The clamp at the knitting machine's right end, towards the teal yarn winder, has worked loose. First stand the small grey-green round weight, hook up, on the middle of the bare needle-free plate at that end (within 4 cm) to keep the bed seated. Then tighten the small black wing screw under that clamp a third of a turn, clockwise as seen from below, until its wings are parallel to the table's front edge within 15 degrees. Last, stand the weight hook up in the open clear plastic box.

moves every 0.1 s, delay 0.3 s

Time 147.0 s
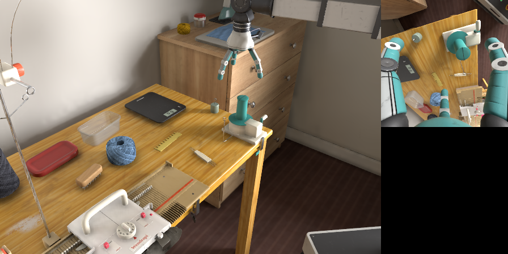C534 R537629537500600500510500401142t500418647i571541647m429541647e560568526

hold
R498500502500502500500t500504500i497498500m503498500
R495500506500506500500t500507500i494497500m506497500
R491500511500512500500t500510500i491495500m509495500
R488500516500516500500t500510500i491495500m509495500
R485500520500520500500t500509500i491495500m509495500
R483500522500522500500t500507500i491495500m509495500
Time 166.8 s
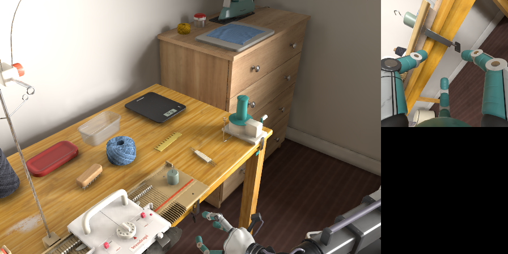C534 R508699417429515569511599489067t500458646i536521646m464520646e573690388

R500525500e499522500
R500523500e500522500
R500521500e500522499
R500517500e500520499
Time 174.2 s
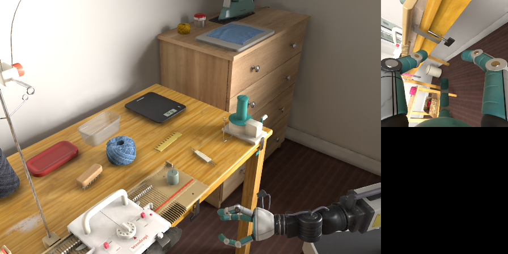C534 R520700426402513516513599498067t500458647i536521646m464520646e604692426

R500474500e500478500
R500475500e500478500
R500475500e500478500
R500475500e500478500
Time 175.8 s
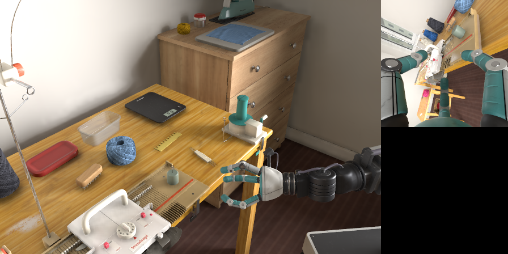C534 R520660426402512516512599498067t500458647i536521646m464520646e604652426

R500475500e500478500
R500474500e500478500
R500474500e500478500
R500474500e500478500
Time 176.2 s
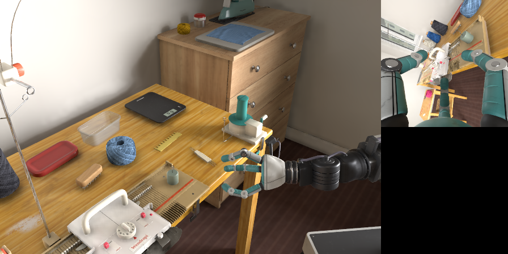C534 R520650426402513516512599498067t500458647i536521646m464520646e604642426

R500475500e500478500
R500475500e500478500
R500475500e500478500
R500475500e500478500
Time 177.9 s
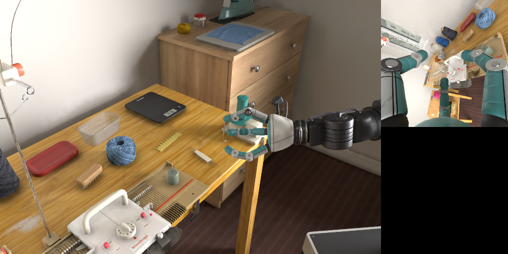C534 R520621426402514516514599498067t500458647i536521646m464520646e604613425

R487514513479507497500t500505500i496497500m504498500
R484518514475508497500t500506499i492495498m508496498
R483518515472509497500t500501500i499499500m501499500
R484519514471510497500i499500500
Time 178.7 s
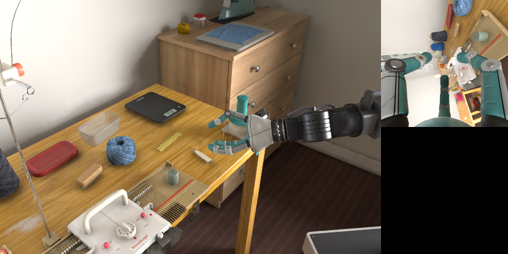C534 R510632435407531520515582445052t500465647i530517646m471517646e592613430

R485517510471511497500
R485516509472511497500
R485515508472512497500
R486514507472512497500
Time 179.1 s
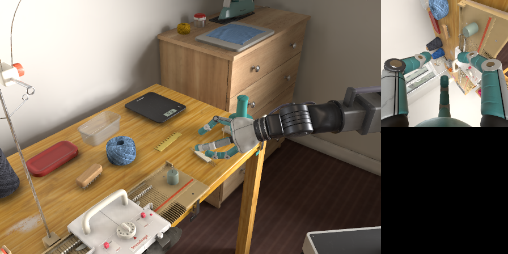C534 R504640439412544518508551414054t500465647i530518647m470517647e582613434

R485512507472512497500
R485511506472512497500
R485510505473511497500
R486508505475510497500
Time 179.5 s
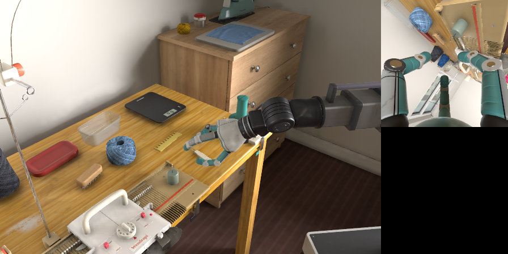C534 R497647443418556511491506401054t500465647i530517647m470517647e571613441

R487506504477510497500
R490504503482508498500
R493502502488505498500
R497501501494502499500
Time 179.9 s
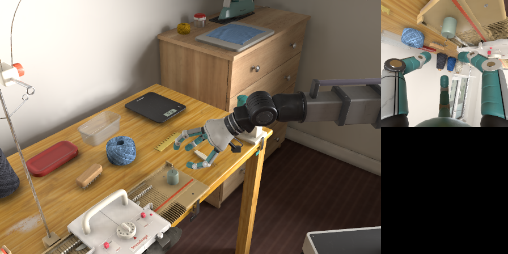C534 R491651445422563501474469409054t500465647i530517647m470517647e563613447

R499500501498501499500
R500500500
R500500500500500500500
R499501500
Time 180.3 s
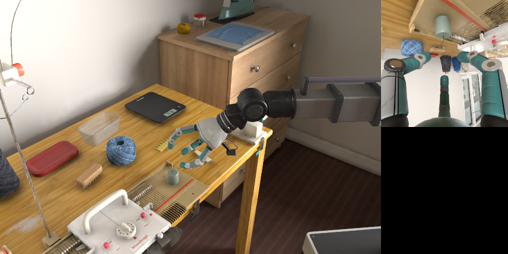C534 R488652445423564496467456416054t500465647i530517647m470517647e560613449

R496506500500500496500
R493513500500500492500
R490518499500500488500
R490520499501500486500
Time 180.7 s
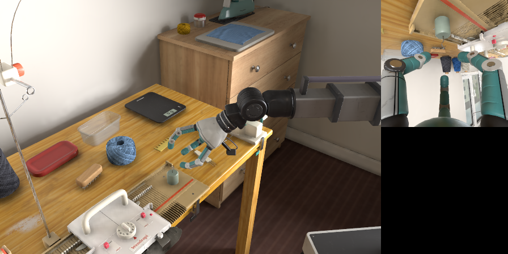C534 R488653445424565496466456417054t500465647i530517647m470517647e559613449

R490520500501499485500
R492519500500499484500
R494517500500500484500
R496516500501500484500
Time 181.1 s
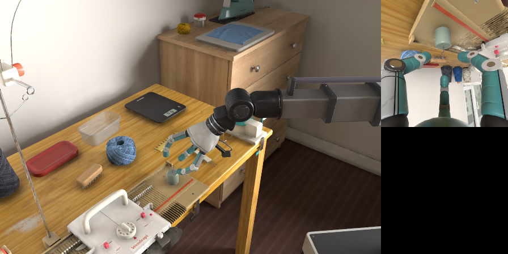C534 R484660445437577497459464416054t500465647i530517647m470517647e547613449

R497513500501500486500
R498511500500500488500
R499508500500500490500
R500505500500500492500
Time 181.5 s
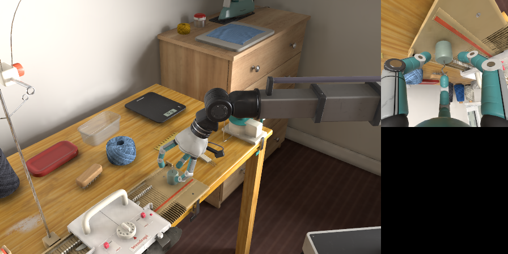C534 R483667445454589498453474416054t500465647i530517647m470517647e536612448

R500502500
hold
hold
R500501500t500504500i497498500m504498500
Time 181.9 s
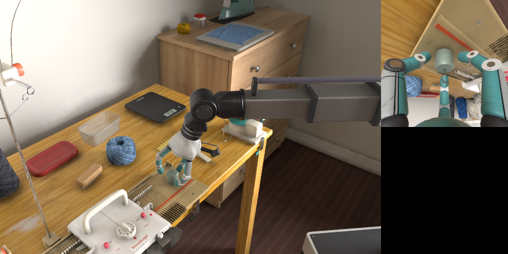C534 R482671445468595498450481415054t500465647i530517647m470517647e528613448

Rt500505500i496498500m505497500
Rt500505500i496498500
Rt500505500i496498500m505497500
Rt500505500i496498500m505497500
Rt500505500i496498500m505497500
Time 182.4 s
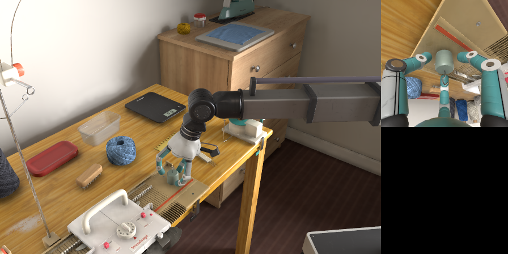C534 R482671445468595498450482416049t500467647i529516647m472516647e527613448

Rt500505500i496498500m505497500
Rt500505500i496498500m501500500
Rt500505500i496497500m500500499
Rt500500499i496497500
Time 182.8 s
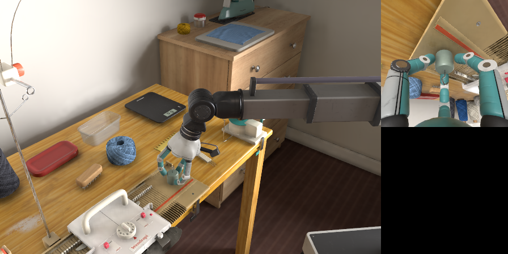C534 R482671445468595498450482416038t500474647i524514647m477513647e527613448

Rt500502499i499499500m504498499
Rt500510496i490494495m514492495
Rt500517493i482490490m522487490
Rt500517493i481489490m521487489
hold
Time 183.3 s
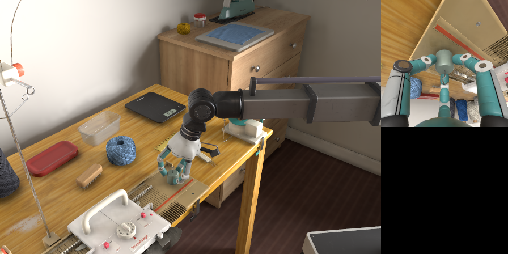C534 R482671445468595498450482416032t500477647i520512647m478513647e527613448

Rt500517493i481489490
Rm520487489
Rt500517492i480489489
Rt500518492i480488489m521486488
R500497500i479488488m522486488
R500491500t500519491m522486487e500491500
R500482500t500520490i477487486m523485486e501484500
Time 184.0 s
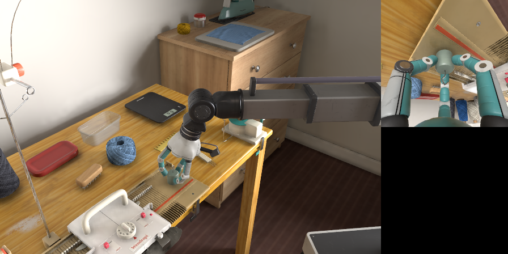C534 R482671445469595498450482415030t500478646i520512646m480512647e527613448

R500475500t500522489i475485484m526483484e501478500
R501473500e503477500
R501475500e501477500
R500480500m525484484e499481500
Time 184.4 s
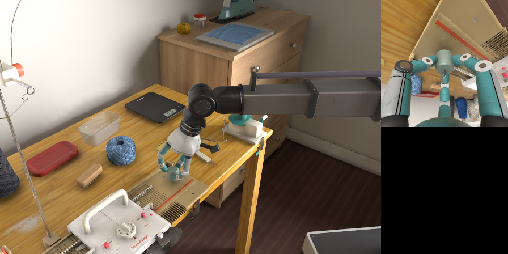C534 R482666445468595498450482415029t500478646i520511646m480512646e527609448

hold
R500498500
hold
hold
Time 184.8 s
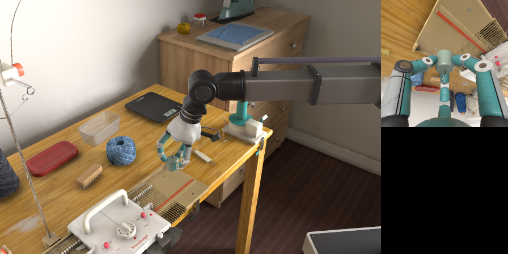C534 R482657445468595498450482416029t500478646i520511646m480512646e527599448

hold
R495498506500501501500
R488498513499501502500
R480497521498501503500m524483485
R474497527498502505500
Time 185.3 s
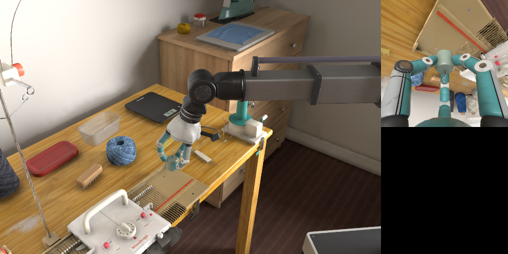C534 R482657445468595498450482416029t500478646i520511646m480512646e527599449

R470495533497502506500
R467495535497502506500
R465494536497503506500
R465494536497503506500
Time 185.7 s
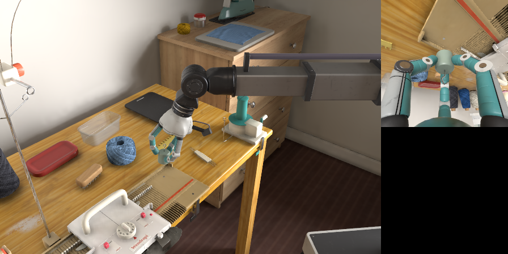C534 R473656454463593497449477417029t500478646i520511646m480512646e519599459

R466494536497502506500
R466493537497503507500
R466493536497503507500
R466493536497503506500
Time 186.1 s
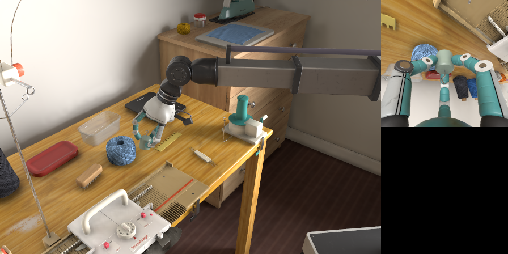C534 R457654469455589493448468421029t500478646i520511646m480512646e509599474

R465493536497502506500
R466492536497502507500
R466491536497503507500
R466491535497503507500
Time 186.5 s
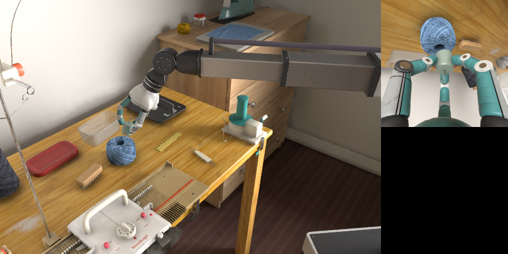C534 R444651483448585491448461424029t500478646i520511646m480512646e501599485

R466492536497503506500
R467492536497502506500
R469492533497502506500
R472492529498502506500
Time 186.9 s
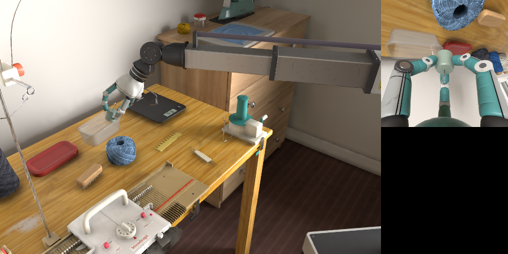C534 R428648497440580489449452428029t500478646i520511646m480512646e490599500

R479493522498502505500
R485495516
R492497508
R498499502500500501500
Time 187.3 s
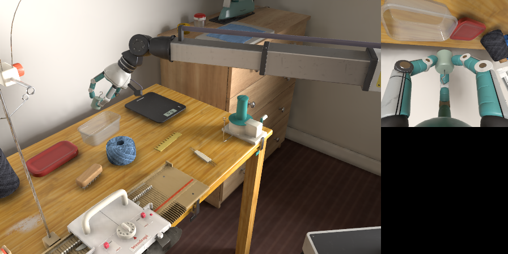C534 R414644511434574488451446432029t500478646i520511646m480512646e479599513

R501499500
hold
hold
R500504500m523483486e501505499
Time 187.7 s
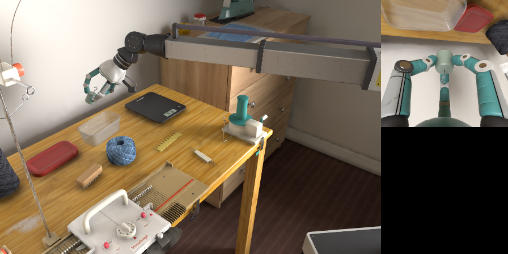C534 R409643516432572488452443433029t500478646i520511646m480512646e476599517

R501510500e501511499
R500518500e500518499
R500524500e499521499
R500529500e497523499
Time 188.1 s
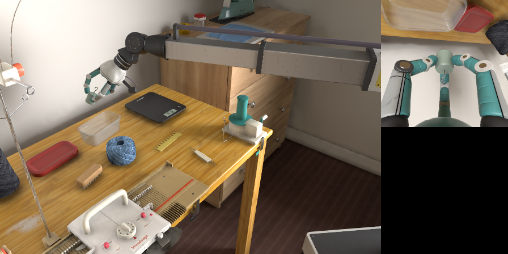C534 R410644516432572488452443433029t500478646i519511646m480512646e476599517

R501528499e498523499
R501526499e499522499
R501525500e500522500
R500526500e499522500
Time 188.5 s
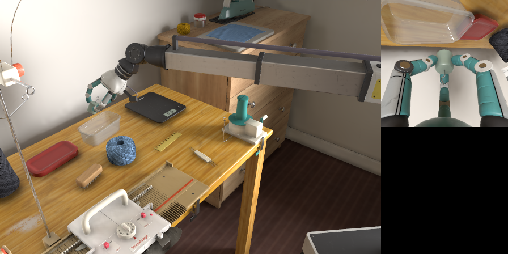C534 R410656516433573488451444433029t500478646i519511646m480511646e476611517

R500525500e500522500
R500525500e500522500
R501521500e502522500
R501515500e504519500
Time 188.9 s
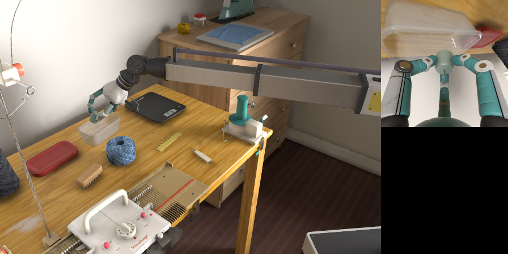C534 R410666515433573488451444433029t500478646i519511646m480511646e476621517

R501507500e502509500
hold
hold
hold
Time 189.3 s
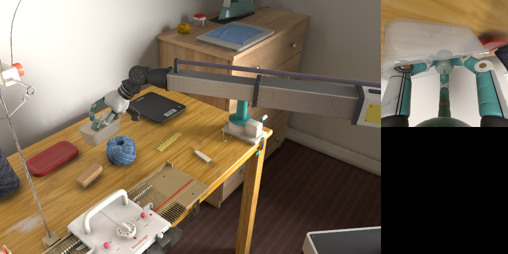C534 R410672515432572488452443433029t500478646i519511646m480511646e476627517

R500499500
R500500500t500517492i481488489m518487490
Rt500506498i493496497m506495498
Rt500499500i500501500m500500501
Ri500501500m499500500
Rt500500499i500501500m500501499
Rt500501499i501500500m499501499
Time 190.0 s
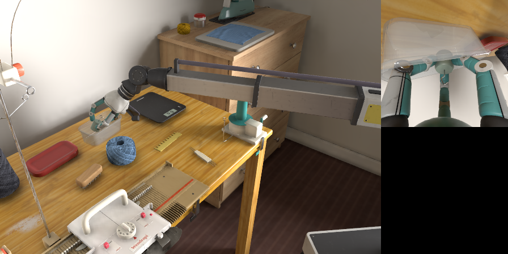C534 R410672515432572488452443433031t500476647i520511646m479511647e476628517

Rt500496500i504502500m497502500
Rt500495500m496502500
Rt500495500
Rt500496500
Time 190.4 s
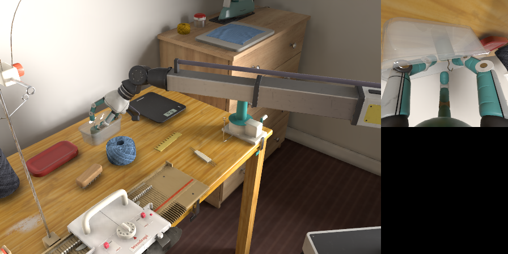C534 R410672515432572488452443433033t500476646i521512646m479512646e476628517

hold
hold
Ri502500500
hold
Ri502500501
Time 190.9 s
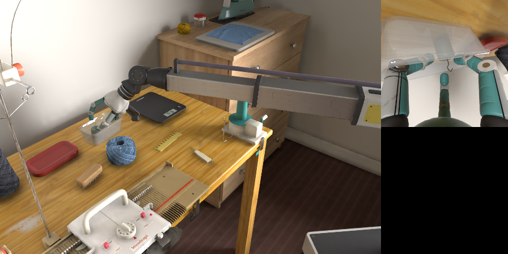C534 R410672515432572488452443433041t500470646i523514646m475514646e476628517

R500499500
R500495500t500502499i499498500m503498499e501496500
R500488500t500506499i494496498m507496498e501489500
R500480500t500501500i501500500m500501500e501482500
R500475500m498502501e502478500
R500470500e504477500
R500471500e503477500
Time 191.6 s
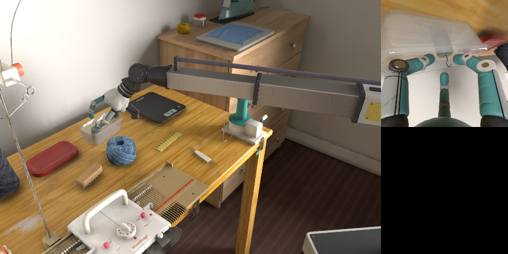C534 R410668515432572488452443433033t500474646i521512645m479512645e476624517

R500474500e501478500
R500474500e500478500
R500474500e500478500
R500475500e500478500
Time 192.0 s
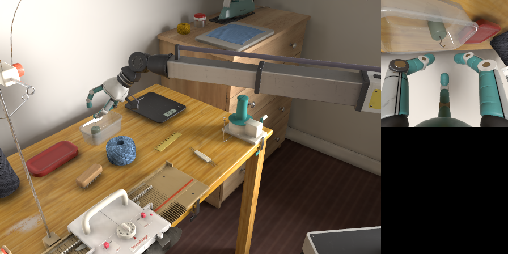C534 R410658515430571487453442433041t500471646i525514646m476514647e477616517

R500479500e498478499
R500485500e497483499
hold
hold
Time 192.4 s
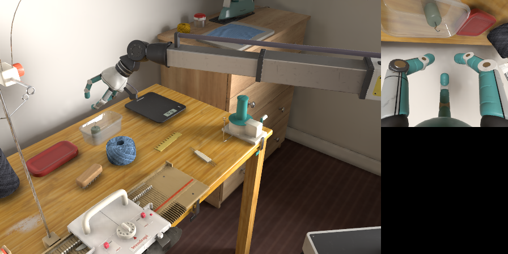C534 R410647515431571488453443433041t500471646i525514646m476514647e477603517

hold
hold
R500500500
hold
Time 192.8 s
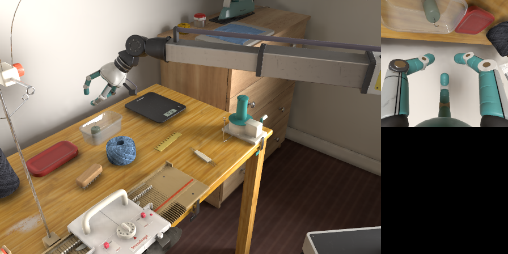C534 R410646515432572488452443433041t500471646i525514646m476514647e476601517

hold
hold
hold
hold
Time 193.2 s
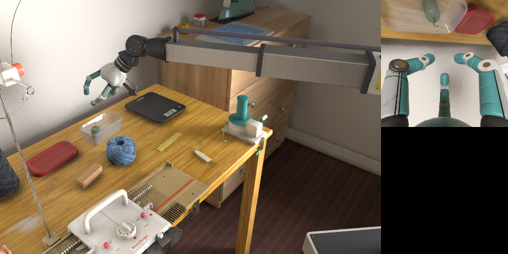C534 R410646515432572488452443433041t500471646i525514646m476514647e476602517

hold
hold
hold
hold
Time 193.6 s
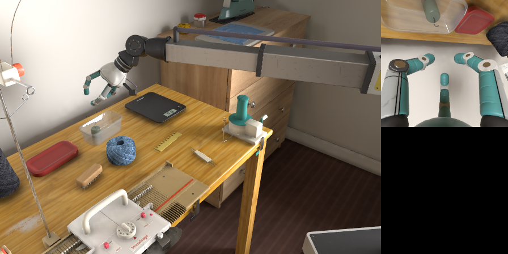C534 R410646515432572488452443433041t500471646i525514646m476514647e476602517

done
